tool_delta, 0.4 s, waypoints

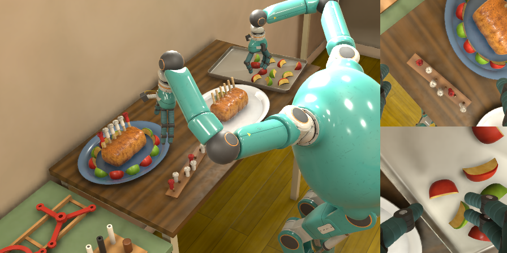R 228 1129 1876, 0 100 0, 85 0 52, 50, tips 0 -34 145, 12 33 147, -12 33 147. L -147 958 1266, -21 98 1, -26 -7 96, 126, tips 0 75 145, 12 -74 147, -12 -74 147. Base. Camera 2048, -4 61 79, 100 6 0

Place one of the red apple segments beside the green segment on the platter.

R498501543501500498500t500500500i500499499m500500500 L500500500 B500500500
